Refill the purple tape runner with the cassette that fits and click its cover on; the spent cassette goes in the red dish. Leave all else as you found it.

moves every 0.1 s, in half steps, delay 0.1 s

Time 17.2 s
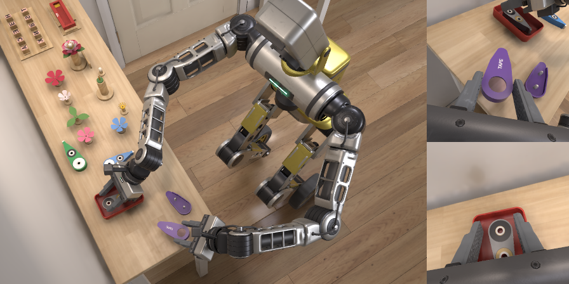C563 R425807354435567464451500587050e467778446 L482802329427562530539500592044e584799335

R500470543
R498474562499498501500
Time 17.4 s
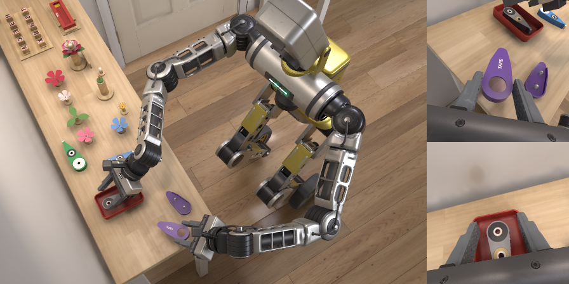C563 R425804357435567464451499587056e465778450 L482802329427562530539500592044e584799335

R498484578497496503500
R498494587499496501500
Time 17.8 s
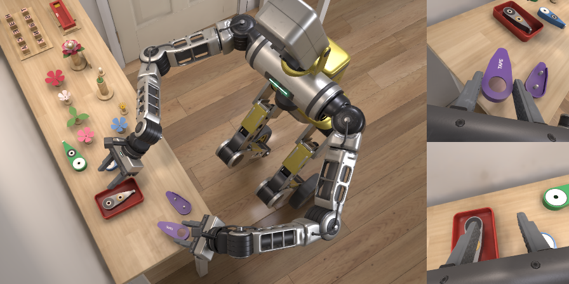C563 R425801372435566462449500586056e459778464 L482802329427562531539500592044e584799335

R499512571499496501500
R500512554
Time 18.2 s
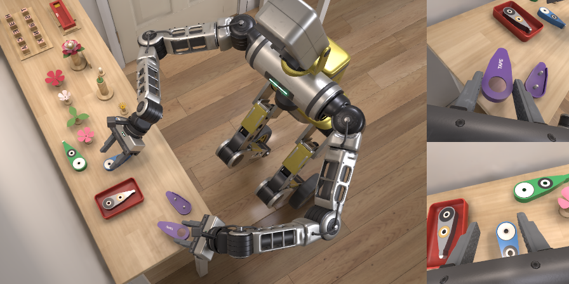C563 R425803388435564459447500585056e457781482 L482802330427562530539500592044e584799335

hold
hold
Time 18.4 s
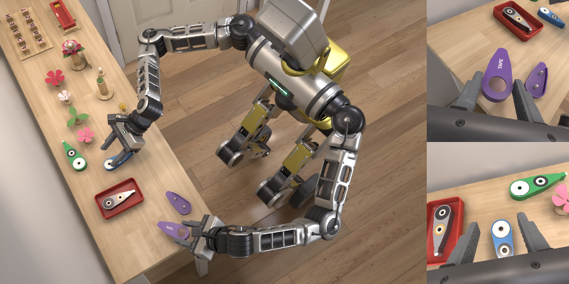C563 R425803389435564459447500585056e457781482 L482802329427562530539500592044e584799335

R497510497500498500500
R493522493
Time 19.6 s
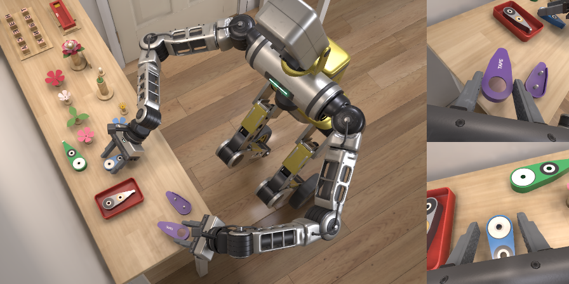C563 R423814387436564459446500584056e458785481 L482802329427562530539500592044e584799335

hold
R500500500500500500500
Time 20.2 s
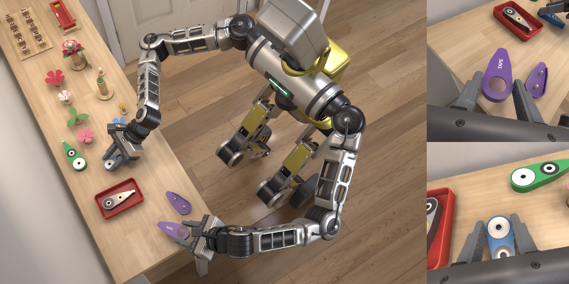C563 R423814387436564458446500584037e458785482 L482802329427562530539500592044e584799335

R500488500
R500478500
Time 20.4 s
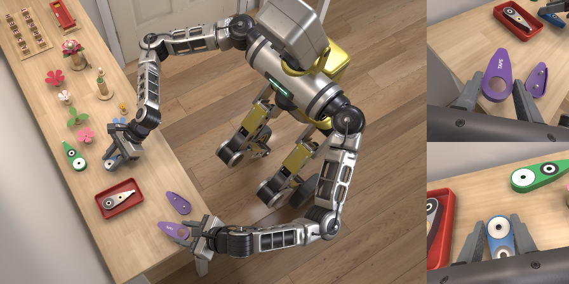C563 R423813387436565458446500584037e458785482 L482802329427562530539500592044e584799335

R500472500
R503464497500496500500
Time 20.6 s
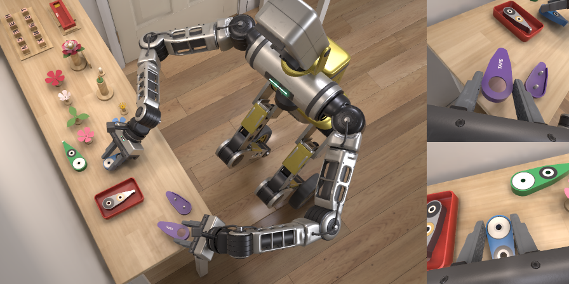C563 R423810387436564458446501584037e457784481 L482802329427562530539500592044e584799335

R508462494500488500500
R520464486500472500500
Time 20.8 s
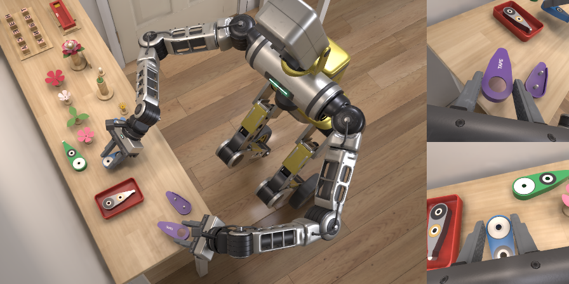C563 R424806386438564456443500582037e457782482 L482802329427562530539500592044e584799335

R533470478500456500500
R542480471500444500500e499488526
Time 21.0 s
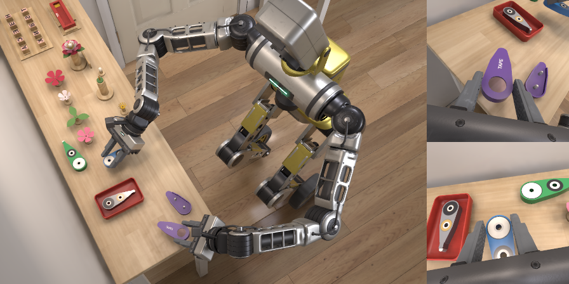C563 R427802384445565447431500572037e457781484 L482802329427562530539500592044e584799335

R549488469500438500500e499486526
R552492469500436500500
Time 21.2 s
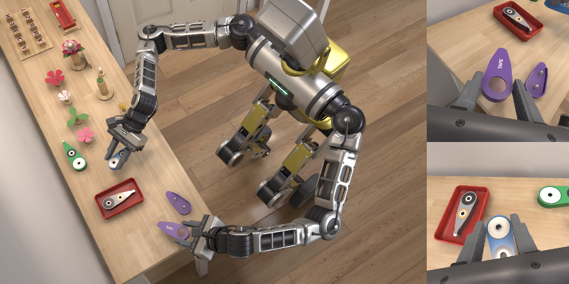C563 R432801380459565436416500554037e457779487 L482802330427562530539500592044e584799335

R553494470500436500500
R552494471500434500500
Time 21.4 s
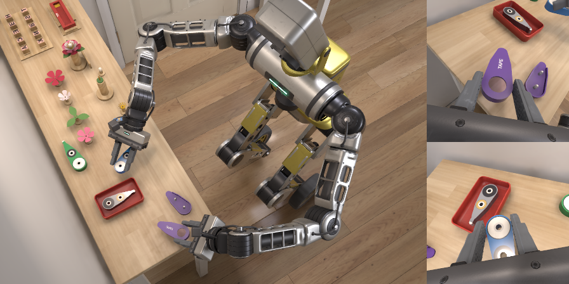C563 R438800377475565428406500533037e457779487 L482802329427562530539500592044e584799335

R554496473500434500500
R554500473500434500500
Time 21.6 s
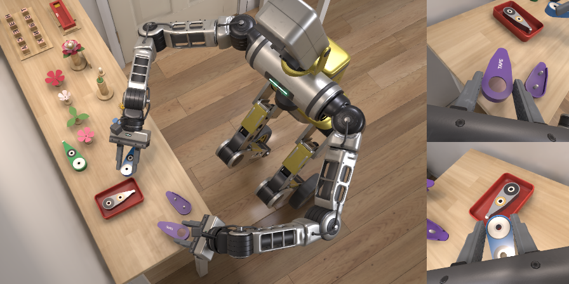C563 R443800374493565424400500509037e457779486 L482802330427562530539500592044e584799335

R555502474500434500500
R554504478500434500500
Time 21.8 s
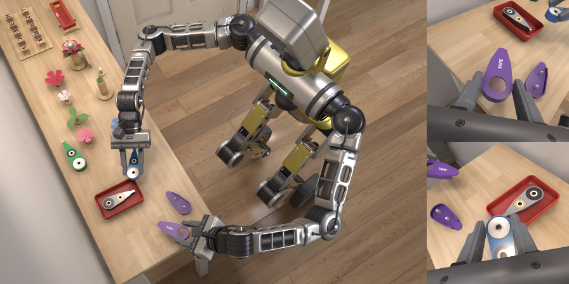C563 R449800372511565425401500485037e457781482 L482802329427562530539500592044e584799335

R555504480499434501500
R554506481499434501500
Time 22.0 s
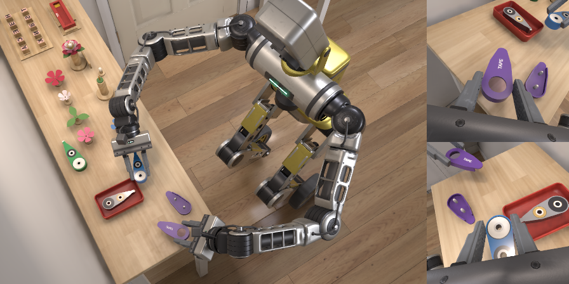C563 R455800369529564429408500462037e458782476 L482802330427562530539500592044e584799335

R550508483500436500500
R543508485500446500500
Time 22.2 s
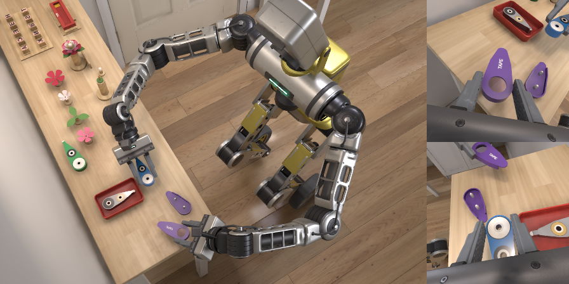C563 R459801368542564436416500446037e458782472 L482802329427562530539500592044e584799335

R533506489500458500500
R518504495499476501500
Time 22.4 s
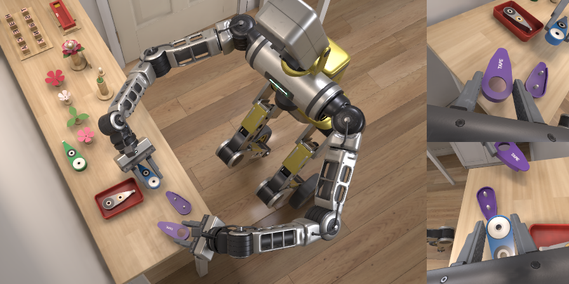C563 R464802366555564447430500428037e461782461 L482802329427562530539500592044e584799335

hold
hold
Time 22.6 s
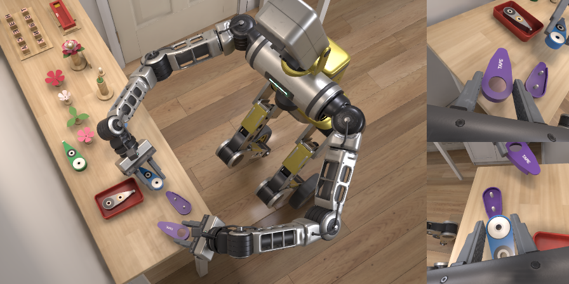C563 R465802366557564448433499426037e461782460 L482802329427562530539500592044e584799335

R514504491
R530506478
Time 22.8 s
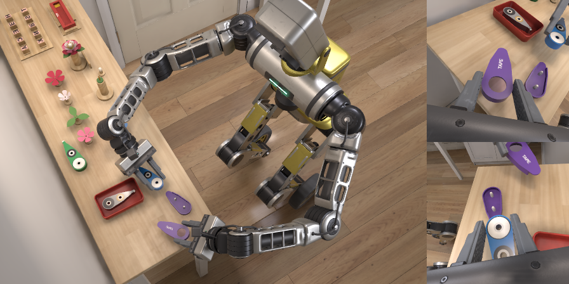C563 R465802366556564448433499426037e461782460 L482802330427562530539500592044e584799335

R546508466
R554510460501502499500
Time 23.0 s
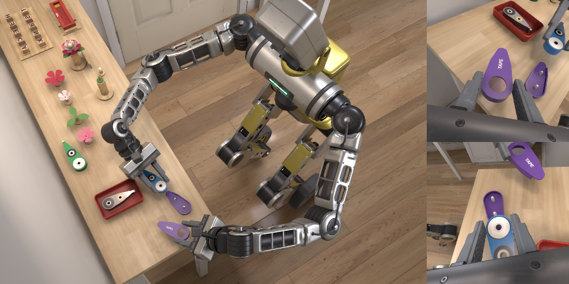C563 R471803362556564448433499426037e462782457 L482802329427562530539500592044e584799335

R558512455
R557510457
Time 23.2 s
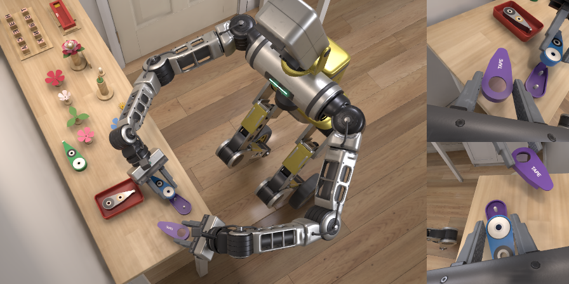C563 R475804358556564448432500426037e463783456 L482802329427562530539500592044e584799335

R549508463501502501500
R537508474
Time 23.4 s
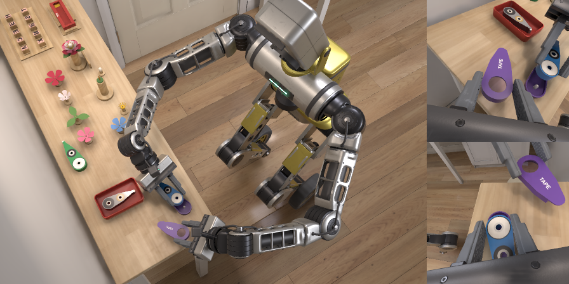C563 R483805353556565448432501427037e465784451 L482802329427562530539500592044e584799335

R519512485
R507518495
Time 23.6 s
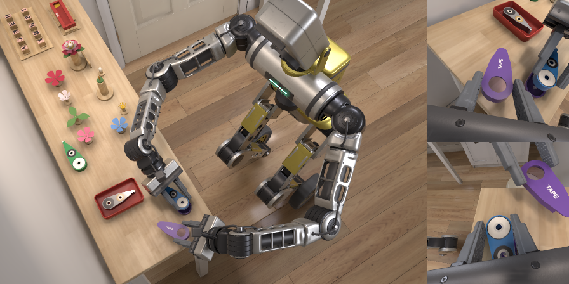C563 R485806351556565448432500427037e466784450 L482802329427562530539500592044e584799335

R499520501
R499520501
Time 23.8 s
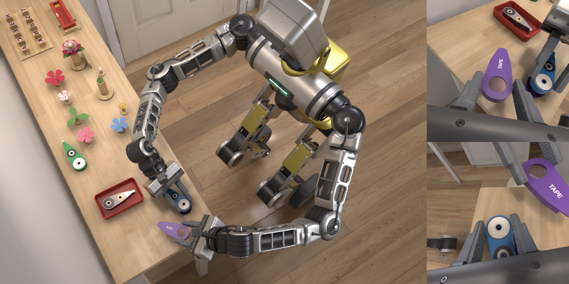C563 R485809351556565448432501427037e466785450 L482802330427562530539500592044e584799335

R500520500
R500518500
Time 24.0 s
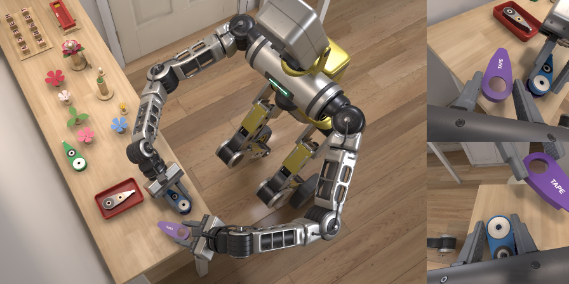C563 R485811351556565448432501427037e466786450 L482802329427562530539500592044e584799335

R500514500
R500512500
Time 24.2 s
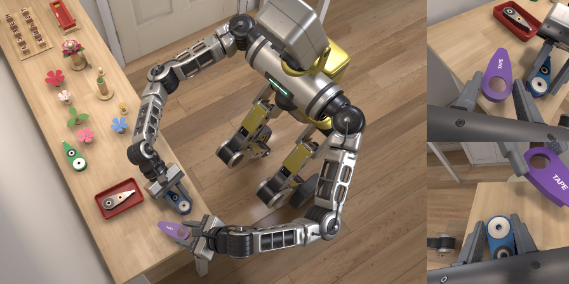C563 R485812351556565448432500427037e466787450 L482802329427562530539500592044e584799335

R500508500
hold
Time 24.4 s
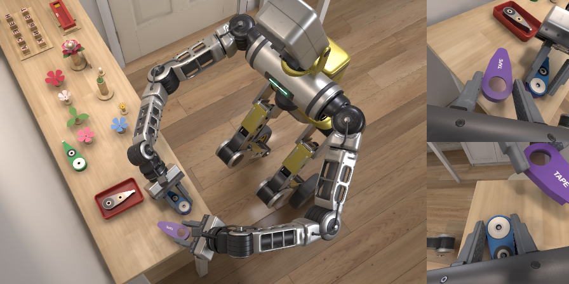C563 R485813351556565448432500427037e466787450 L482802329427562530539500592044e584799335

hold
R499502501500500500517
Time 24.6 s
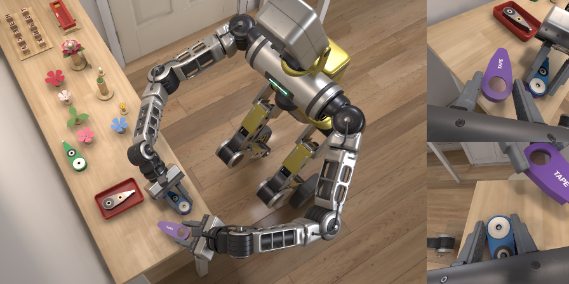C563 R485813351556565448432500427037e466788450 L482802330427562530539500592044e584799335

R499500501
R500490500
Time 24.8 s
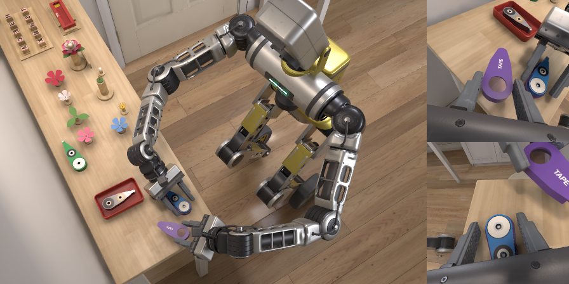C563 R485813351556565448432500427054e466788450 L482802329427562530539500592044e584799335

R501482499 L500500500500502500500
R501476499 L500500500500508500500
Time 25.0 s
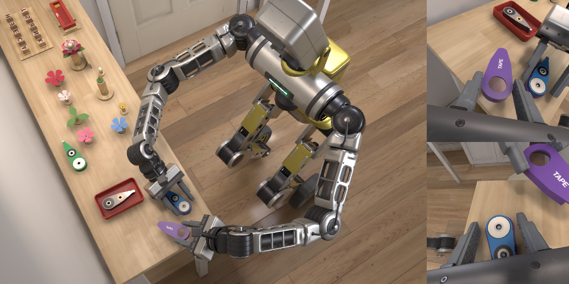C563 R485812351556565448431500427054e466787450 L482802329428562531539500592044e584799335

R499468501 L500500503500514500500
R487460515 L503500505499522501500
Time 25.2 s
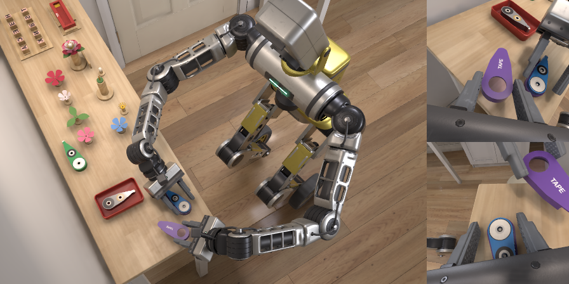C563 R485808351556565448432500427054e466785450 L482802330429562534544500590044e582798335

R473456530500504500500 L503502505499526501500
R464456553500510500500 L503502505500528500500
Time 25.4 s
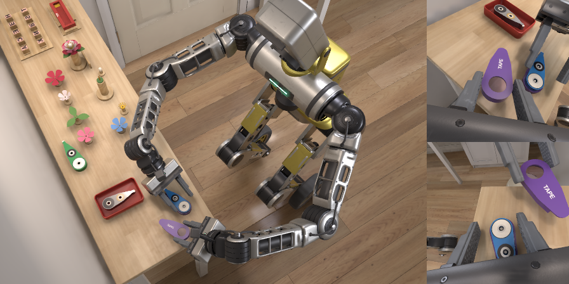C563 R482804354555565447431500428054e464783453 L483802330432561541552501585044e580797335

R460456572500516500500 L503502505500528500500
R457460585500520500500 L503500505499524499500
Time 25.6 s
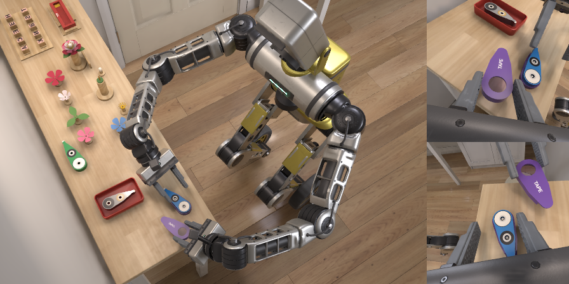C563 R478799362552565444427500432054e461782461 L483803331437561548561500579044e577795335

R460466587499522499500 L502502504499518499500
R466474577499520499500 L501502501500510500500
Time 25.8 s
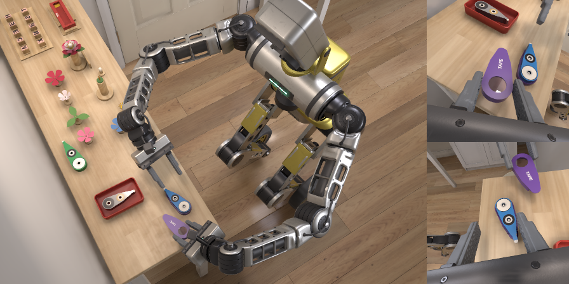C563 R473795371547565440421500439054e458781473 L483803331441562552567500575044e575793336

R475480558500516500500
R486488531501510499500
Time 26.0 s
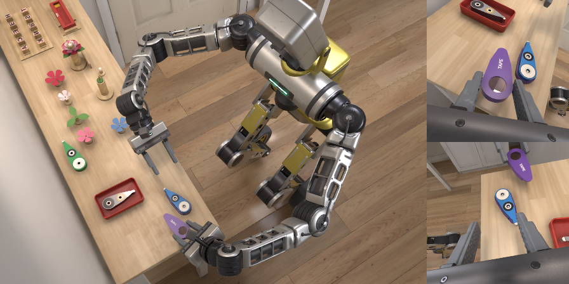C563 R471793378543564436417500444054e457781481 L483803331442562553568500574044e575793336

R494496510
hold
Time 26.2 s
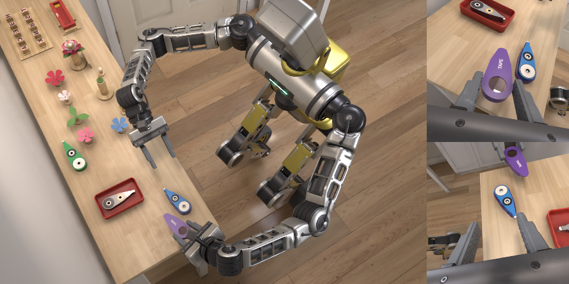C563 R470792379542564436416500446054e457781482 L483803331442562553568501574044e575793336

hold
L498500517
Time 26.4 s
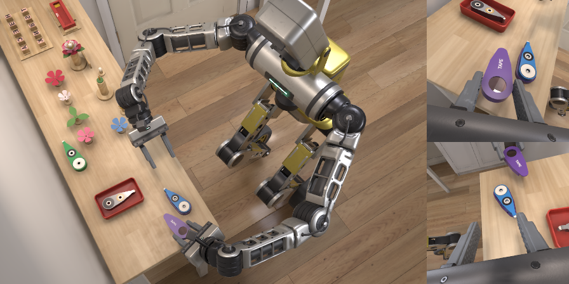C563 R470792379542564436416500445054e457781482 L483803331442562553568500574044e575793336

L498502536
L496504553
